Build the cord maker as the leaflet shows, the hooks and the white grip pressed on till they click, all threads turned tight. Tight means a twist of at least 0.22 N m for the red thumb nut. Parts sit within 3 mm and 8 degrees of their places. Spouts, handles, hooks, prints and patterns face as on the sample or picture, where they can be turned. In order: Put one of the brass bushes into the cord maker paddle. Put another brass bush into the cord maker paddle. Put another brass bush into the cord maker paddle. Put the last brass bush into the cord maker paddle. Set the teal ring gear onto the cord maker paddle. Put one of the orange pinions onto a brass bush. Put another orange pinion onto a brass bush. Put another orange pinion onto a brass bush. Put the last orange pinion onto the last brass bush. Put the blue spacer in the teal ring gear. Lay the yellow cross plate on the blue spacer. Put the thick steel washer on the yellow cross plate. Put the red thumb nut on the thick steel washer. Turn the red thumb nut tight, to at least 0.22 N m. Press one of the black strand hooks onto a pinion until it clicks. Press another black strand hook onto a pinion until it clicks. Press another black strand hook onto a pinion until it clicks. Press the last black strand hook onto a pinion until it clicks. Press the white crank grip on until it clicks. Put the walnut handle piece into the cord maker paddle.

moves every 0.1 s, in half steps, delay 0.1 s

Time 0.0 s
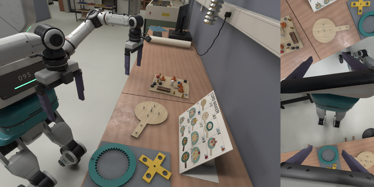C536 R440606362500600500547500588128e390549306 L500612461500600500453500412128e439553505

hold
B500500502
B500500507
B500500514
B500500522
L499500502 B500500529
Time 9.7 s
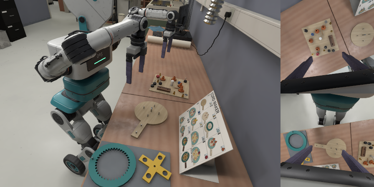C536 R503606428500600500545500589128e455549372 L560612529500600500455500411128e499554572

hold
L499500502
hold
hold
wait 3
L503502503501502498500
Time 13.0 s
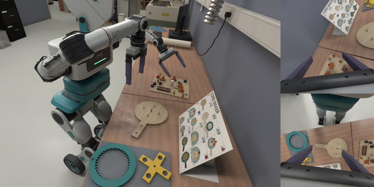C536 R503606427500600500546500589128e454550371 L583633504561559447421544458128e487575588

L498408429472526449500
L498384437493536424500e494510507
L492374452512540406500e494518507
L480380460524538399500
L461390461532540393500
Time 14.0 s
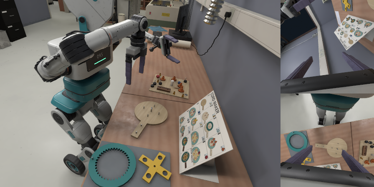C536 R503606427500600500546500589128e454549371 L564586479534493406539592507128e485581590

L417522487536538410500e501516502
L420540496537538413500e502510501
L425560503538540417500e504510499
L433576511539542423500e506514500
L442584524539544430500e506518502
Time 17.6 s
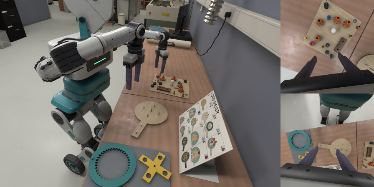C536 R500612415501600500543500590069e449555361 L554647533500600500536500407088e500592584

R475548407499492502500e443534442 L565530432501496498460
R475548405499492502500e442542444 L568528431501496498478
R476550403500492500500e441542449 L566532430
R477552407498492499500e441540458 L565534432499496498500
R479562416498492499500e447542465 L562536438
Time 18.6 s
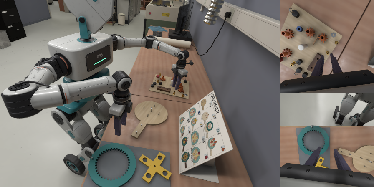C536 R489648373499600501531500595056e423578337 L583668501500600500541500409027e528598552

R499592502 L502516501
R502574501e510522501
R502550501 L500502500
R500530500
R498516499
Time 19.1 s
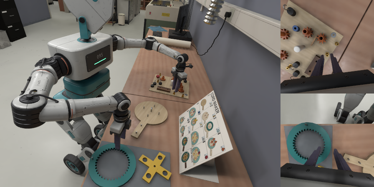C536 R489669372499600500531500595056e425586337 L584672501500600500541500409027e528600552

R501506498
R500502500
hold
R500500500
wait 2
L499510502
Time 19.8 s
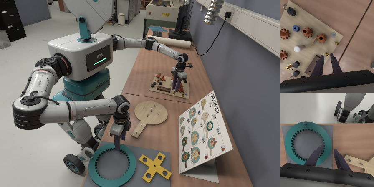C536 R489672372500600500531500595056e425587337 L584672501501600500541500409027e528600552

L499520502
L499526502
L500528500
L500522500
L500512500
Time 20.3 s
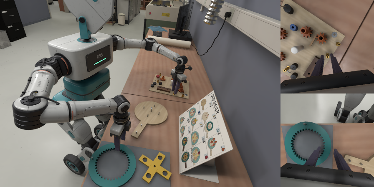C536 R489672372500600500531500595056e425587337 L584676501501600500541500409027e528602552

hold
hold
L500500500500500500473
hold
hold
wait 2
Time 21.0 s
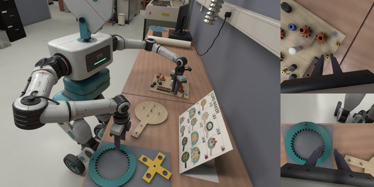C536 R489672372500600500531500595056e425587337 L584679501501600500541500409019e528602552

hold
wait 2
L500496500
L500490500
L500480500
L499470498
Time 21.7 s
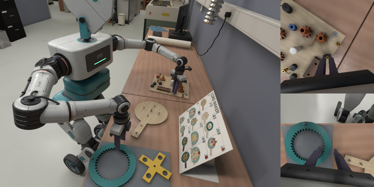C536 R489672372500600500531500595056e425587337 L584677501501600500541500409011e528602552

L492454490
L479444478
L457456458
L438474438
L428486426
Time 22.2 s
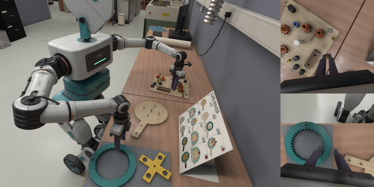C536 R489672372500600500531500595056e425587337 L577666495501600500541499409011e528599553

L425488423499500502500
L423490422
L423490422
L425488423
L425490425
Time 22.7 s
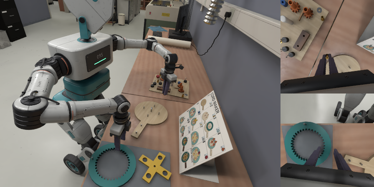C536 R489672372500600500531500595056e425587337 L557663474501600500541500409011e531599546

L428496427e516496448
L438506436
L458526456
L477544477
L490540491
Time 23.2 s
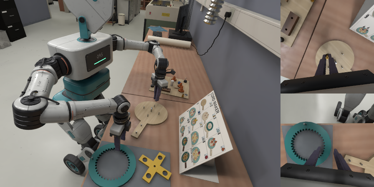C536 R489672372500600500531500595056e425587337 L542664458501600500541500409011e535600533

L497526497
L500516500
L502508501
hold
hold
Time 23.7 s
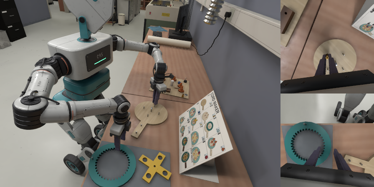C536 R489672372500600500531500595056e425587337 L540671457500600500541500409011e534603532

L500500500
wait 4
L501502498
L499504498
L498506499
L500508500
L500508500
L500508500
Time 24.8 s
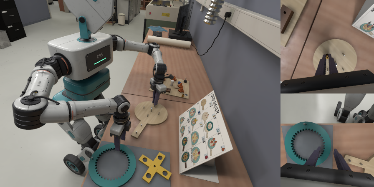C536 R489672372500600500531500595056e425587337 L540672457500600500541500409011e534604532

hold
hold
hold
L500506500
L501512498
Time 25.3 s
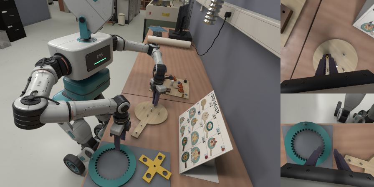C536 R489672372500600500531500595056e425587337 L540673457500600500541500409011e534604532

L501516498
L500518500
L500514500
L500508500500500500510
L500504500500500500509
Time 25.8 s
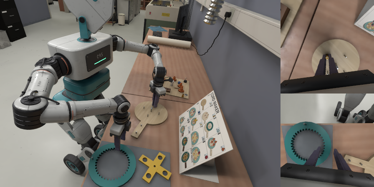C536 R489672372500600500531500595056e425587337 L540677457500600500541500409011e534606532

hold
hold
hold
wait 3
L500494500
L500488500
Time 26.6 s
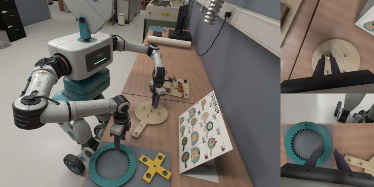C536 R489672372500600500531500595056e425587337 L540678457500600500541500409020e534606532

L500480500
L502470501500500500507
L511456507
L523446514
L546460531
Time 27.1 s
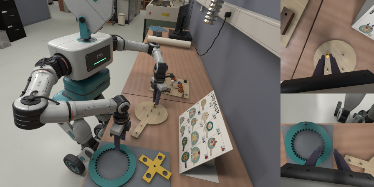C536 R489672372500600500531500595056e425587337 L542669458500600500541499409020e534603532

L569478543
L583490553
L587492554
L589494554
L589494554
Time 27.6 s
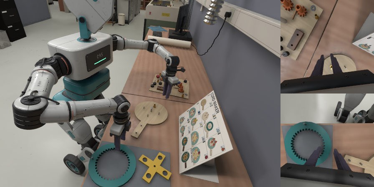C536 R489672372500600500531500595056e425587337 L562664470500600500541500409027e533599539

L589494556
L587494556
L587496554
L587496554
L582502550
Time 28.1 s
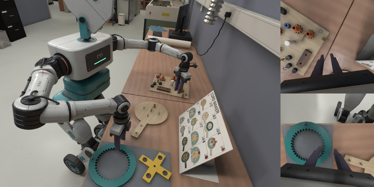C536 R489672372500600500531500595056e425587337 L583663484499600499541500409027e533598540

L571510543
L550528530
L527544515
L511542505
L504528501
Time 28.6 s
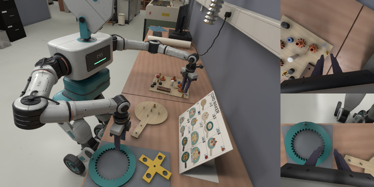C536 R489672372500600500531500595056e425587337 L599669494499600500541500409027e535599532

L501514498
L501508498
L500504500
hold
hold
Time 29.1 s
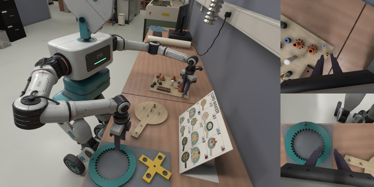C536 R489672372500600500531500595056e425587337 L600672494500600500541500409027e535601532

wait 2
L501508498
L501518498
L501526498
L500528500
L500520500
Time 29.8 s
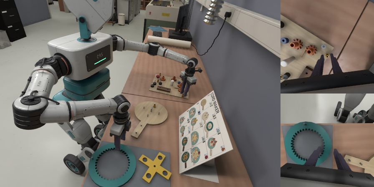C536 R489672372500600500531500595056e425587337 L600676494500600500541500409027e535603531

L500512500
hold
hold
L500500500500500500473
hold
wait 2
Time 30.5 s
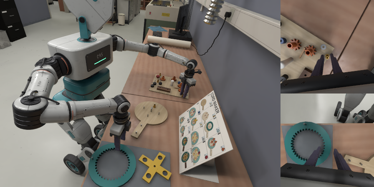C536 R489672372500600500531500595056e425587337 L600679494500600500541500409027e535604531

hold
hold
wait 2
L500490500
L501478498
L495460495
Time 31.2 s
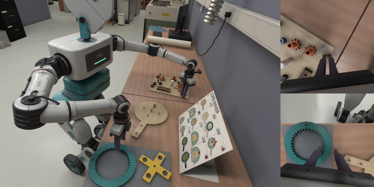C536 R489672372500600500531500595056e425587337 L600678494500600500541500409011e535604531

L484450483
L466456464
L448472445
L436482436
L431488430
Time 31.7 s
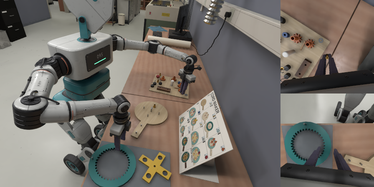C536 R489672372500600500531500595056e425587337 L593668486501600500541500409011e534600534

L430490428e502490492
L428490426e505490483
L430488426e504500476
L430490428e506500469
L430490428e505502466
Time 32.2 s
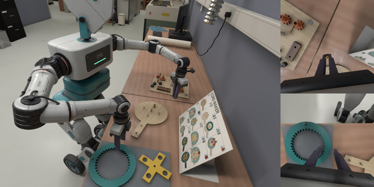C536 R489672372500600500531500595056e425587337 L574665467501600500541500409011e535599531

L430490428e504502462
L430490428e504500452
L432492428e503500447
L437498434e501502449
L444506444e499504454
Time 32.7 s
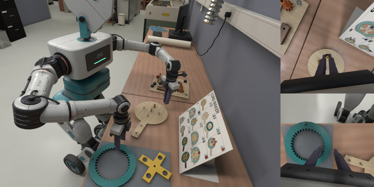C536 R489672372500600500531500595056e425587337 L557662449501600500541500409011e536599520

L462526463
L480542480
L494538492
L499528498
L500516500
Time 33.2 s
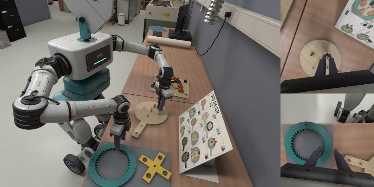C536 R489672372500600500531500595056e425587337 L546668438500600500541500409011e536602513

L500508500
L502502501
hold
hold
hold
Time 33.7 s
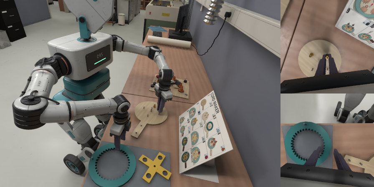C536 R489672372500600500531500595056e425587337 L546671438500600500541500409011e536603513

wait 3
L498502499
L498506499
L498508499
L498508499
L500508500
L500508500
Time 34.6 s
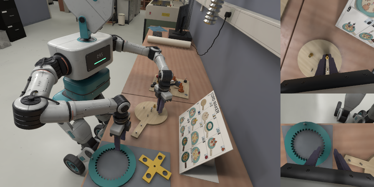C536 R489672372500600500531500595056e425587337 L546673438500600500541500409011e535604513

hold
hold
hold
L501506498
L501512498
L500516500
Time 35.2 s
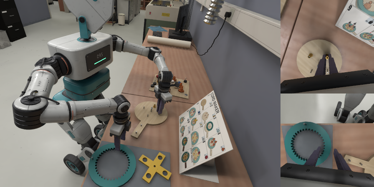C536 R489672372500600500531500595056e425587337 L546675438500600500541500409011e535604512

L500518500
L500514500
L500508500500500500510
L500504500500500500509
hold
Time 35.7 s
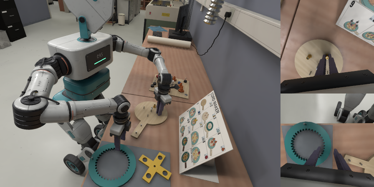C536 R489672372500600500531500595056e425587337 L546678438500600500541500409016e535606512

hold
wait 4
L500494500
L500488500
L500478500
L501468502500498500507
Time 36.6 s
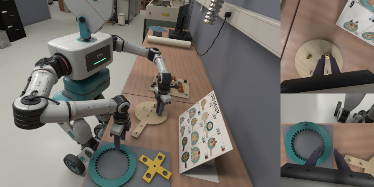C536 R489672372500600500531500595056e425587337 L546677438500600500541500409020e535606512

L501456513500486500500
L501448527500476500500
L506460557500470500500
L509480585500466500500
L509490600501464502500
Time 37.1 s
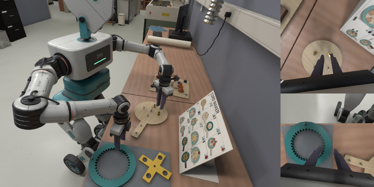C536 R489672372500600500531500595056e425587337 L547666444501600500554499416027e536601519

L508494603501464502500
L508498605500466500500
L510498606500466500500
L510496604501466502500
L510496604501466502500
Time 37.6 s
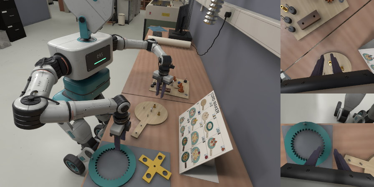C536 R489672372500600500531500595056e425587337 L549664470501600499577499436027e531600546

L508498603502464501500
L510498606502464501500
L510496606502466501500
L510496606500466500500
L508496603500466500500
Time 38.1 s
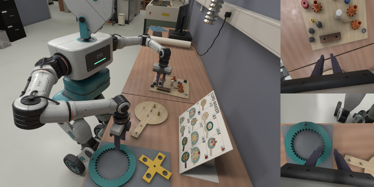C536 R489672372500600500531500595056e425587337 L551663498500600500594500465027e518598568

L508496603502466501500
L510496604502466501500
L510498604500464500500
L510504598500464500500
L509512585502468501500
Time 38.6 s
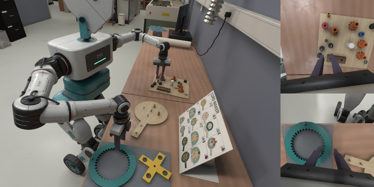C536 R489672372500600500531500595056e425587337 L554662529500600499600500500027e501593583

L505530559502480501500
L502544532
L501540513
L501526502
L501516498
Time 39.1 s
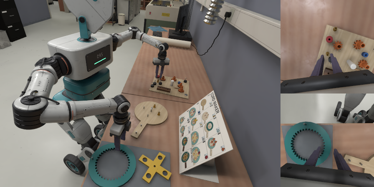C536 R489672372500600500531500595056e425587337 L555670543500600500599500516027e495592587

L500508500
L500502500
hold
hold
L501508498
L502518499
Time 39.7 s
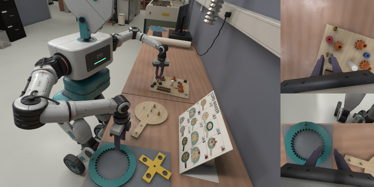C536 R489672372500600500531500595056e425587337 L555672543500600500599500516027e495592586

L502526499
L500526500
L500520500
L500512500
hold
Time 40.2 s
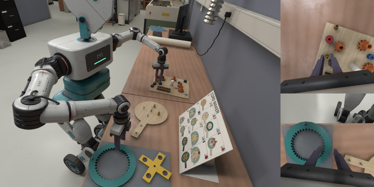C536 R489672372500600500531500595056e425587337 L556678543500600500599500516027e497593586

hold
L500500500500500500473
hold
hold
hold
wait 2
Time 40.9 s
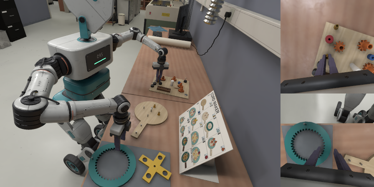C536 R489672372500600500531500595056e425587337 L556679543500600500599500516011e497593586

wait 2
L500484500
L500464500
L500444500
L499434498
L495434488
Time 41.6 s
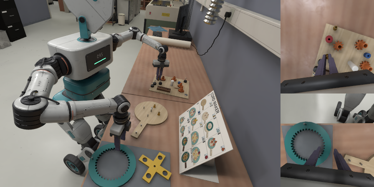C536 R489672372500600500531500595056e425587337 L556672543500600500599500516011e495592586

L489442472
L480462443
L470484418
L465498404
L462502399
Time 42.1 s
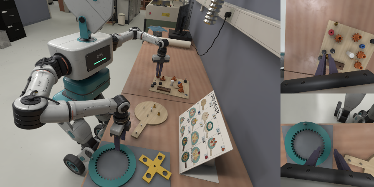C536 R489672372500600500531500595056e425587337 L551659531500600500599500516011e498592585

Re499500502 L463502397e553508462
L463502397
L463500397
L461504397
L463502397
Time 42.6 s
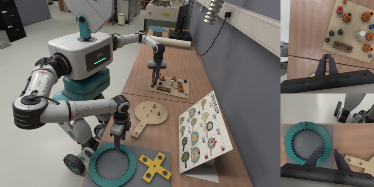C536 R489672372500600500531500595056e425587337 L542659506500600501599500516011e513596573

L462502399e557510424
L463502397e555502417
L463502397e550504410
L463500397e544510404
L462502399
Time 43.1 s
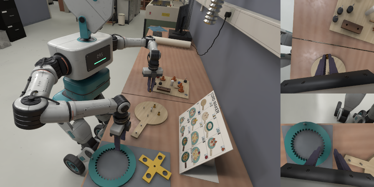C536 R489672372500600500531500595056e425587337 L532660479500600501599500516011e529598550

L465508404
L468516415
L478530441
L488544468
L495542488
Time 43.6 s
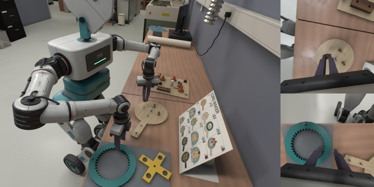C536 R489672372500600500531500595056e425587337 L523663453500600501599500516011e536602526

L499528496
L502516501
L501508502
hold
L500500500
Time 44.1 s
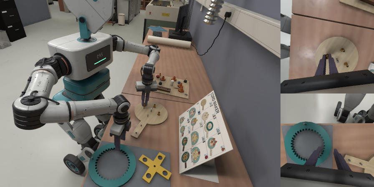C536 R489672372500600500531500595056e425587337 L522671451500600500599500516011e535605525

hold
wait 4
L500504500
L500506500
L500508500
L500508500
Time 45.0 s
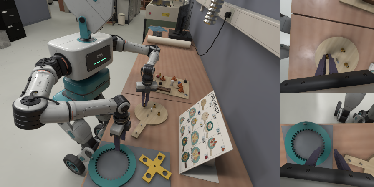C536 R489672372500600500531500595056e425587337 L522672451500600500599500516011e535606525

L500508500
L498508499
hold
hold
L500500500
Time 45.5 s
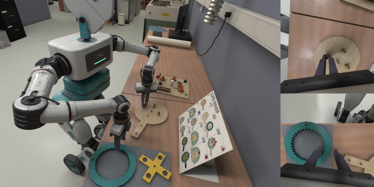C536 R489672372500600500531500595056e425587337 L522674451500600500599500516011e535607525

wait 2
L500506500
L500512500
L502516501
L502516501
L500514500
L500510500500500500510
